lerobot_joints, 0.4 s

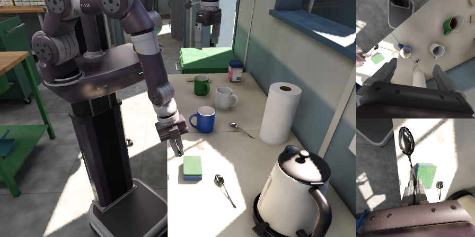R joints -25 32 42 91 18 0 39, 427 -21 85, 22 10 -97, 51 83 21, 8. L joints 25 -1 -1 133 0 50 -25, 290 297 360, 0 0 -100, 0 100 0, 94. Torso joints 870. Camera 862 -491 641, -57 61 -55, 74 68 -1
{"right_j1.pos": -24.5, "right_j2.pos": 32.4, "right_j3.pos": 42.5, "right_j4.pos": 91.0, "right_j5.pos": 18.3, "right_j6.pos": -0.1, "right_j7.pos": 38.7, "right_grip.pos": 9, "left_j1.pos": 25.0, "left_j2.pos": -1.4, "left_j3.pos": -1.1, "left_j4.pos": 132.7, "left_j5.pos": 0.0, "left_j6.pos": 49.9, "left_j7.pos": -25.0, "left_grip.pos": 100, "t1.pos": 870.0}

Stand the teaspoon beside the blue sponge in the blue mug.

{"right_j1.pos": -30.0, "right_j2.pos": 6.2, "right_j3.pos": 75.6, "right_j4.pos": 73.6, "right_j5.pos": 11.7, "right_j6.pos": 0.4, "right_j7.pos": 36.7, "right_grip.pos": 0, "left_j1.pos": 25.0, "left_j2.pos": 0.0, "left_j3.pos": -3.8, "left_j4.pos": 134.2, "left_j5.pos": 0.0, "left_j6.pos": 49.7, "left_j7.pos": -25.0, "left_grip.pos": 100, "t1.pos": 870.0}
